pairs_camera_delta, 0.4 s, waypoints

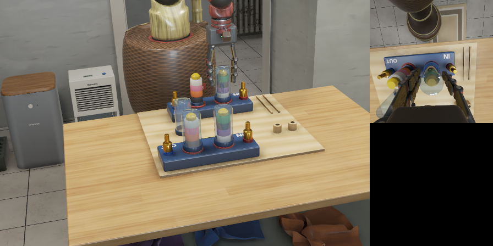R 125 -150 1763, 5 90 43, 98 -12 14, 62. Base. Camera 769, -6 -90 -44

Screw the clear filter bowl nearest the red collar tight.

position x=+0 y=-1 z=+0 rotation rx=+0.0 ry=+0.4 rz=+0.1 grip=-10 | base forward=+0 left=+0 turn_left=+0.0
